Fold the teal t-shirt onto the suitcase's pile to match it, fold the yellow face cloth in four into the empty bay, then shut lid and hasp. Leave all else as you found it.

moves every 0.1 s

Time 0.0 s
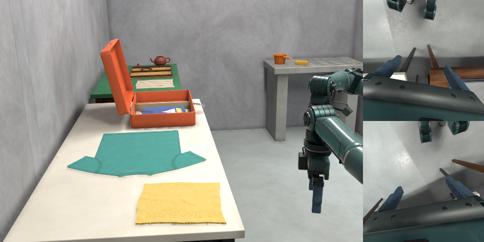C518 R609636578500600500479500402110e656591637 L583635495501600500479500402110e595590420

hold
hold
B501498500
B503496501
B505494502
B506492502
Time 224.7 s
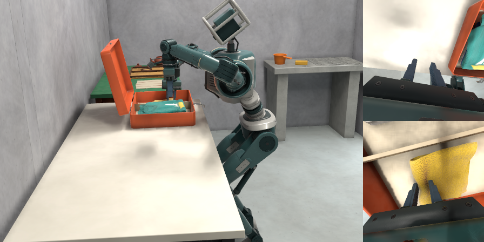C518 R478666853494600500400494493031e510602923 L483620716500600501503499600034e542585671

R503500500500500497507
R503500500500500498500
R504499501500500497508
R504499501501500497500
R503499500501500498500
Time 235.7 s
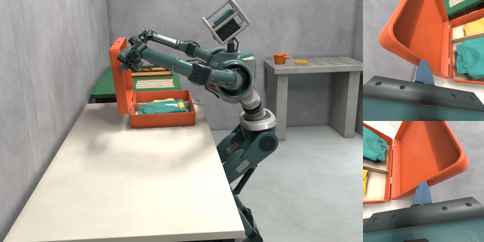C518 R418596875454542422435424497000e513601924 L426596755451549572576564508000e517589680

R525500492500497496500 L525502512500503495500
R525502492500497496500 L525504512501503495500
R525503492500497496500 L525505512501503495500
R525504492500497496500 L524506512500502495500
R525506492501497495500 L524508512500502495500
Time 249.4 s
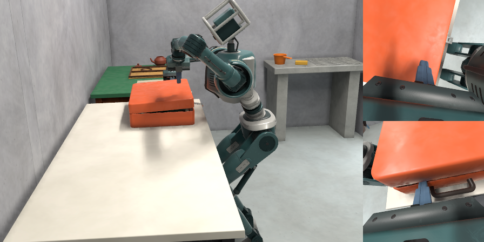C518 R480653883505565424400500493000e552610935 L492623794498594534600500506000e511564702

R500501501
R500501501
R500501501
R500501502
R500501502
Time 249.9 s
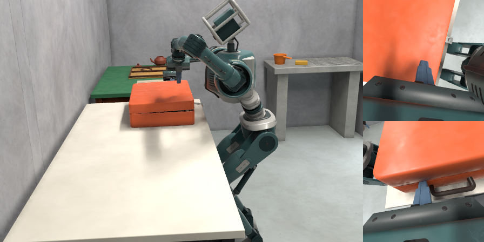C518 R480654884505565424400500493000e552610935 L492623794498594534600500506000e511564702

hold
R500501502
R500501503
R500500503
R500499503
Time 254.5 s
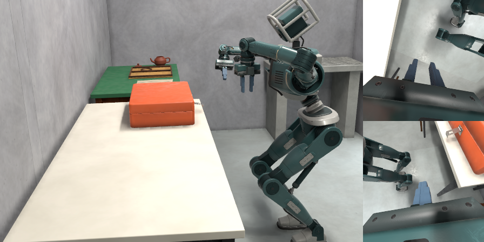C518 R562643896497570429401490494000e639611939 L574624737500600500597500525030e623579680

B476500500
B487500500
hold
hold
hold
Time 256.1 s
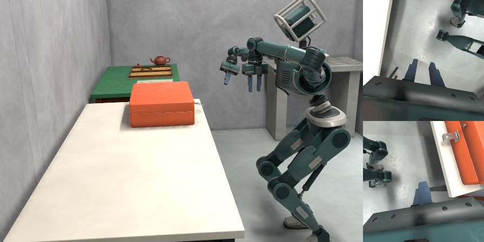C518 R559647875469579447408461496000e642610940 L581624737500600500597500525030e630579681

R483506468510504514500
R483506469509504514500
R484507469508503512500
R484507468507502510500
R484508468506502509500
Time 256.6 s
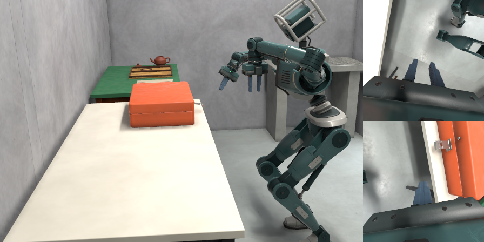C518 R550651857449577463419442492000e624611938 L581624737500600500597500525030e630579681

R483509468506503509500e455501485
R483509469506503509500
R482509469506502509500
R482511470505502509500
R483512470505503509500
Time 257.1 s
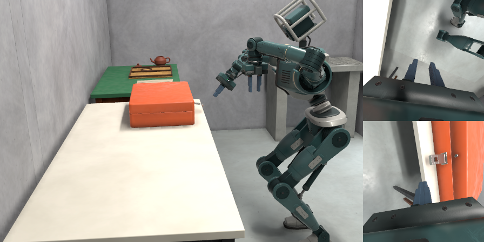C518 R540656840435571473429431488000e600614926 L581624737500600500597500525030e630579681

R484510473505503508500
R485509475505502507500e470507472
R488508480504501506500
R491505486503501505500
R496504493
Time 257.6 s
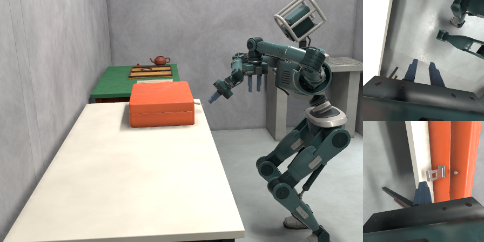C518 R533661828426564482437423485000e585618912 L581624737500600500597500525030e630579681

hold
hold
hold
R500501499
R500502498
R499504497500501500500
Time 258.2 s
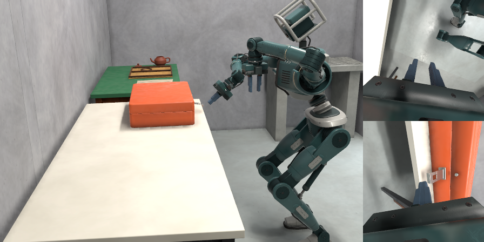C518 R532662827425564482438423485000e584619911 L581624737500600500597500525030e630579681

R499505497
R499505497
R498504498500501500500
R498504498
R498505498
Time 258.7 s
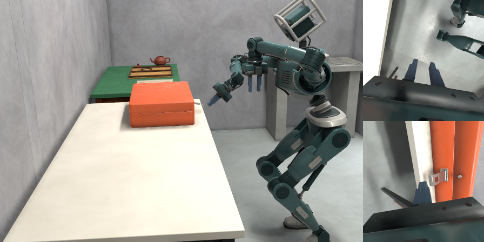C518 R531664825425564483437423486000e582621909 L581624737500600500597500525030e630579681

R497505498500501500500
R497504498
R497504499
R497505500
R496504500
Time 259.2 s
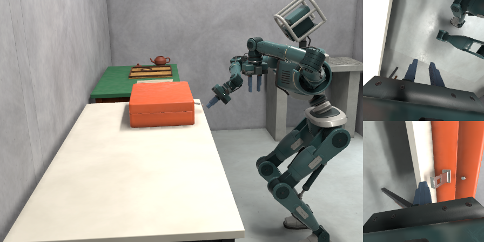C518 R530667825425564484437423487000e582622908 L581624737500600500597500525030e630579681

R495503500
R496503500
R496503499
R495502499
R494501500
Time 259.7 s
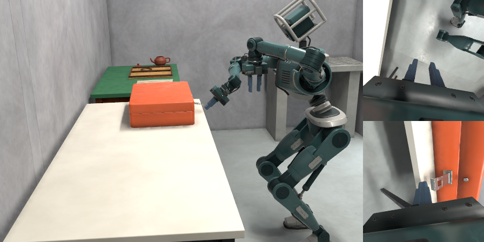C518 R527669825425564484437423487000e581623907 L581624737500600500597500525030e630579681

R494501500
R495501499
R495500499
R495500500
R495500500
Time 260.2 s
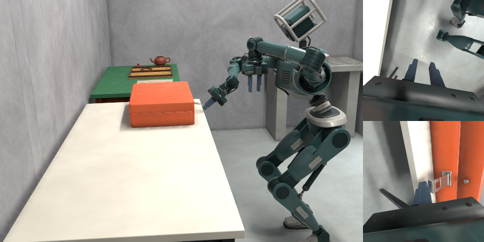C518 R524669824425564484437423486000e581623907 L581624737500600500597500525030e630579681

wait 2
R499499500
hold
R499499500500501500500
R499497500
R499494500
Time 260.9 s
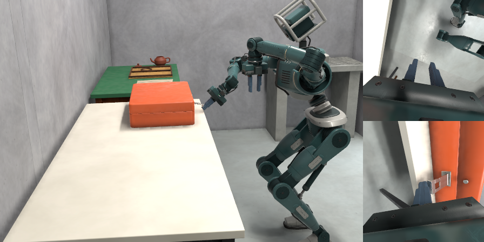C518 R524669824425565484437424487000e580623906 L581624737500600500597500525030e630579681

R499493500
R499493500
R499493500
R498493499
R498494499
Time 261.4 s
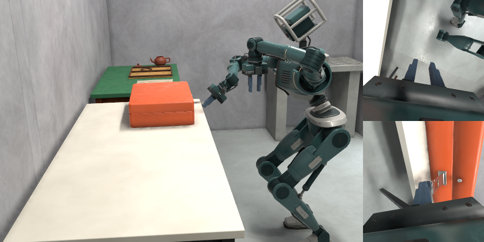C518 R524665824425564484437424487000e580621906 L581624737500600500597500525030e630579681

R498494500
R499494500501500500500
R499494500
R499495500500500500500
R499495500
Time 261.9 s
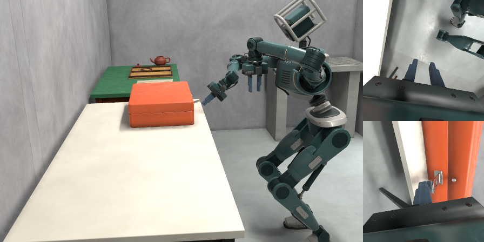C518 R524662824425565485437424487000e580620906 L581624737500600500597500525030e630579681

R499495500
R500494500e499494499
R500496500
hold
R500500500
hold
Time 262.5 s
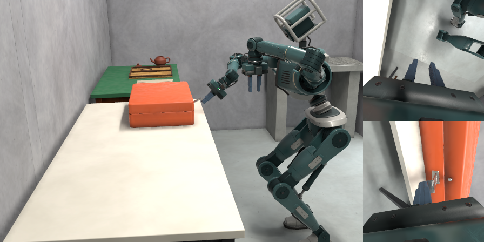C518 R524660824425565485437424487000e580618906 L581624737500600500597500525030e630579681

hold
R500499500
R500497500500500501500
R500495500
R499494500499500501500
R499494500499500502500
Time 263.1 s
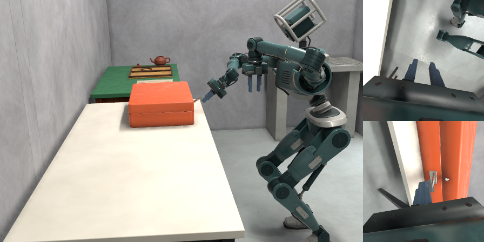C518 R523658824424563484438423487000e580617907 L581624737500600500597500525030e630579681

R499494500
R499494499500500502500
R498494499
R499494499499499501500
R499494500499500502500
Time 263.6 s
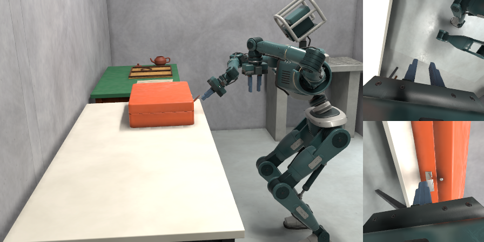C518 R523654824422561483441421488000e580616907 L581624737500600500597500525030e630579681

R499494500
R498494499500500502500
R497494499500500503500
R498494500499500503500
R498494500499501503500
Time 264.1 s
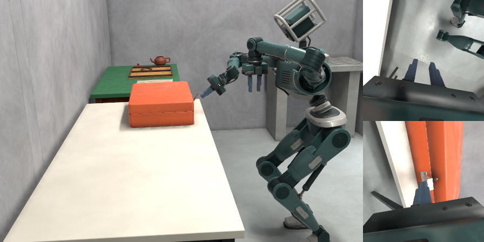C518 R522651824419557483444418489000e580616907 L581624737500600500597500525030e630579681

R498494500499501503500
R498494499500501503500
R498495500500501502500
R497494500499501503500
R497493500499501503500
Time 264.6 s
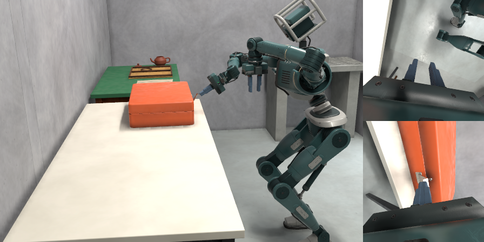C518 R520648824416552485449415491000e580616906 L581624737500600500597500525030e630579681

R498494500499501503500
R497495500500501503500
R496496500500501503500
R495496499
R495496499499501502500
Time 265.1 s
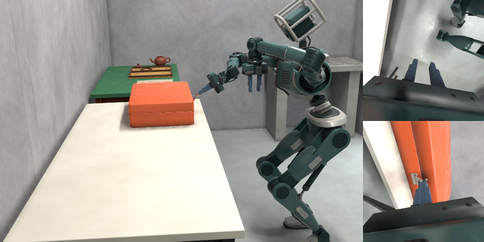C518 R518645823414548486453412492000e579616906 L581624737500600500597500525030e630579681

R496496500499501502500
R496497500500501502500
R495497500500500502500
R495496499500500502500
R495496500500500502500
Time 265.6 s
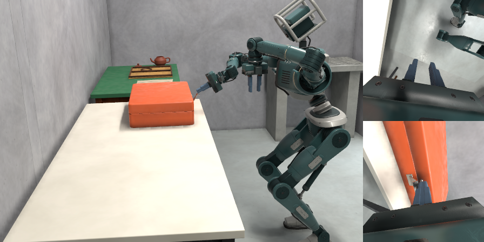C518 R516643823412545486456410493000e579616905 L581624737500600500597500525030e630579681

R495497499
R495498500499500501500
R495498499499500502500
R496499500
R497499500
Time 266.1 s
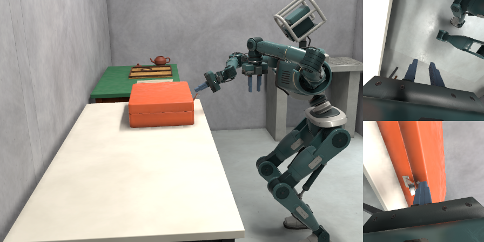C518 R513642823411542486458409494000e579616905 L581624737500600500597500525030e630579681

R497499500
hold
R498500500
R498500500
R498500500
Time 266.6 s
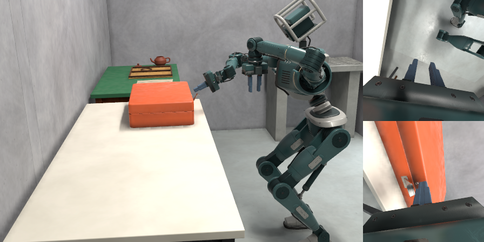C518 R512642823411542486458409494000e578616904 L581624737500600500597500525030e630579681

R498500500
R498500500
hold
hold
hold
R504497500
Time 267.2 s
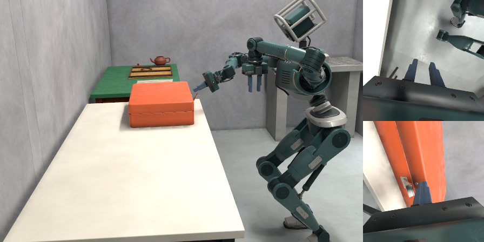C518 R511642823411542486458409494000e578616904 L581624737500600500597500525030e630579681

R509495500501500499500e500492501
R513494501501500498500
R517495501500500497500
R519498501501500496500
R520501501501499495500
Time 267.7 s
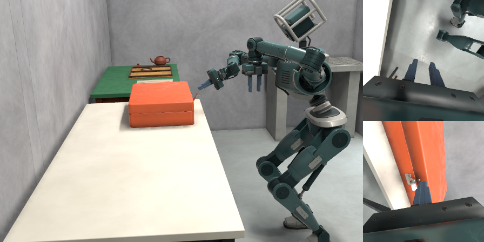C518 R519639823412546486454411493000e579613906 L581624737500600500597500525030e630579681

R519504502501499495500
R516507502501499495500
R511513501501499494500
R507520500501500495500
R501522500501500497500
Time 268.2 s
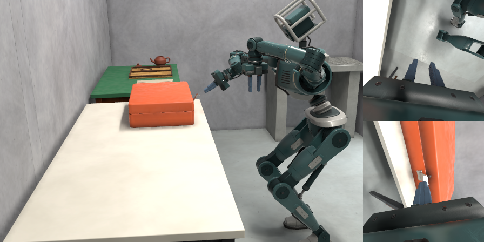C518 R527645824418555486446416490000e580614907 L581624737500600500597500525030e630579681

R496520499500500498500
R492514499500500498500
R490509499
R490504499
R491501500
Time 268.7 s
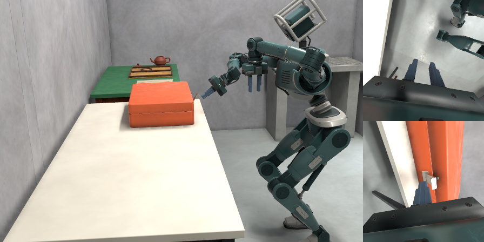C518 R523652824419557486444418490000e579617906 L581624737500600500597500525030e630579681

R495500500
hold
R500500500
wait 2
R499499500
R497498500500501500500
R496497500
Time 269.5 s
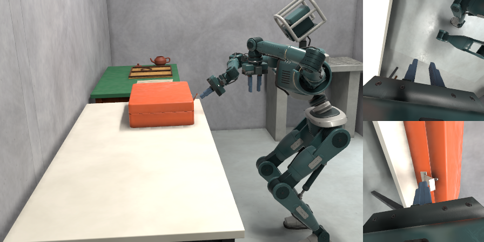C518 R521652824419557486444418490000e579617905 L581624737500600500597500525030e630579681

R496497500500501500500
R496496499
R496496499500501500500
R496496499
R496496500
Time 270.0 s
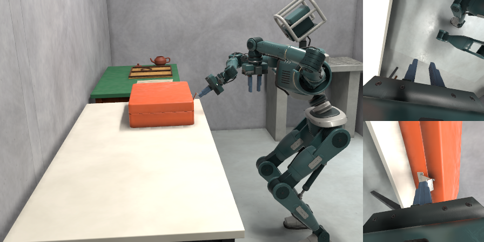C518 R518650823419557488443418491000e578616904 L581624737500600500597500525030e630579681

R496496500
R496496500
R496496500
R495497500
R495497500
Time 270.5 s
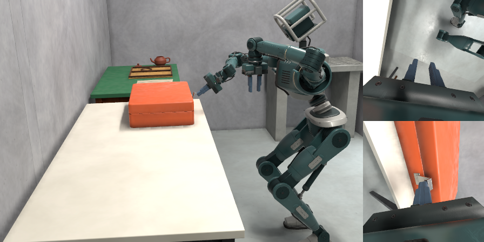C518 R516648823419557488443418491000e578615904 L581624737500600500597500525030e630579681

R495497500e499495499
R495498499
R495498499
R495498499
R495499500
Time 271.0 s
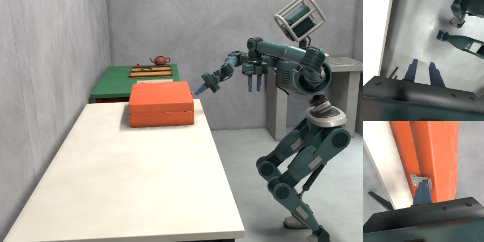C518 R513647823419557488443418491000e577613903 L581624737500600500597500525030e630579681

R495500500
R493499500
R492499500
R494499500
R496499500
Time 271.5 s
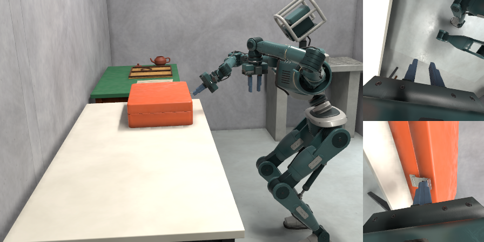C518 R511647823419558488443418491000e577613902 L581624737500600500597500525030e630579681

R496499500
hold
hold
R499499500 L500500500500500500503
R503499500
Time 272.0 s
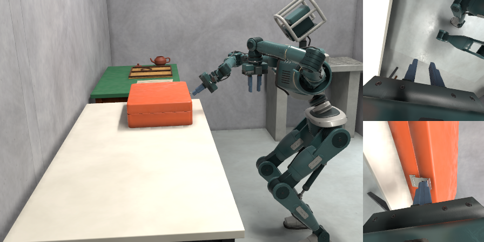C518 R510647823419558488443418491000e577613902 L581624737500600500597500525033e630579681

R507500501 L500500500500500500504
R513501501
R517502502500500500510 L500500500500500500506
R518501502
R518500502500500500517 L500500500500500500506
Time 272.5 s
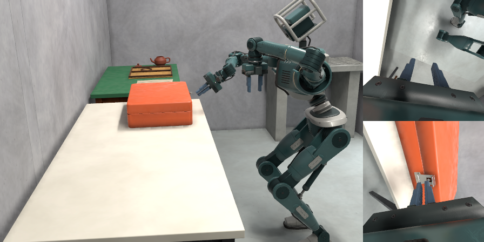C518 R517647823419557487444418491010e578614904 L581624737500600500597500525043e630579681

R517500503
R517499504500500499513 L500500500500500500506
R517498503
R517498503500499499520 L500500500500500500507
R517498503500498498500
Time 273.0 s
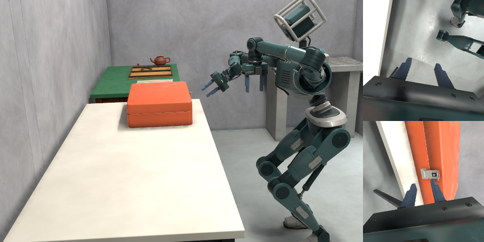C518 R527646825420558487443418491041e580614907 L581624737500600500597500525062e630579681

R516496503501498498522 L500500500500500500505
R515495503501498498500e504493507
R514496503500498498512e504492505 L500500500500500500503
R511497502500498499500
R507497502
